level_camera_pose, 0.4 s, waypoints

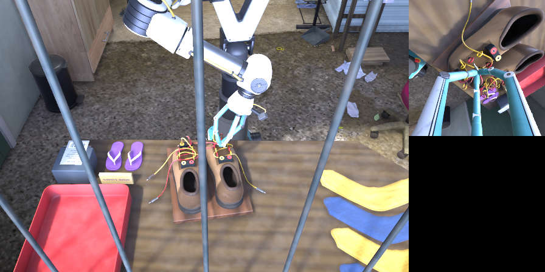R 40 903 836, -37 92 -14, -81 -39 -43, 1, tips 0 -5 199, 8 5 199, -6 2 199. Base. Camera 1835, -1 72 69, 100 2 0
R510726459463592486419461457001t500500500i500500500m500500500 B500500500

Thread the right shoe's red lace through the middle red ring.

R512728459462591486420460455000t500505498i493496497m507496497
